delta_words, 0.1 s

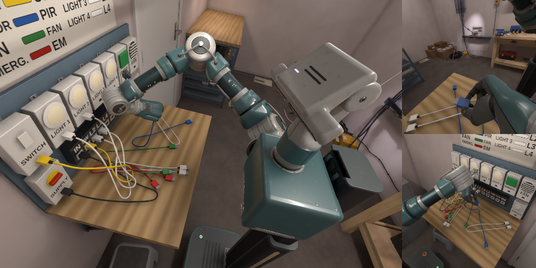R -119 538 644, -2 77 64, 100 -1 3, 7, tips 15 31 124, 15 62 125, 7 45 63, -10 42 56, -22 42 51. Base. Camera 738, 11 71 70, 99 -15 0

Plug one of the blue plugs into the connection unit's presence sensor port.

R left 28 down 10 away 16 ccw 18 close 7t505535483i507466482m500500500r500500500l501500500 B500500500
